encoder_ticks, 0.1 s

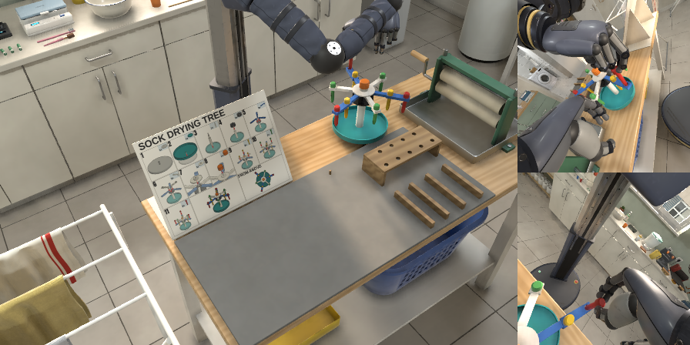R joints 56 11 -75 93 94 -94 -82, 336 46 1097, -1 0 -100, -95 32 1, 11, tips 15 32 124, 24 58 125, 7 58 124, -10 43 56, -22 42 50. L joints 21 49 -38 115 74 -66 -38, 405 159 1061, 0 0 -100, -20 98 0, 35, tips 15 -22 124, 23 -72 125, 6 -72 125, -10 -40 66, -21 -39 60. Torso joints 936. Base. Camera 685 -1387 1984, -32 63 -71, 91 41 -5
2686,2169,1196,3102,3119,974,1116,11,15,32,124,24,58,125,7,58,124,-10,43,56,-22,42,50,2288,2610,1610,3359,2886,1293,1614,35,15,-22,124,23,-72,125,6,-72,125,-10,-40,66,-21,-39,60,936,0,0,2048

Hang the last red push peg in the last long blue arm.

2681,2169,1193,3099,3114,977,1111,0,16,41,121,23,54,123,6,55,123,-10,44,56,-21,41,51,2288,2611,1610,3359,2886,1293,1614,35,14,-21,124,23,-72,125,6,-72,125,-10,-40,66,-21,-39,60,936,0,0,2048
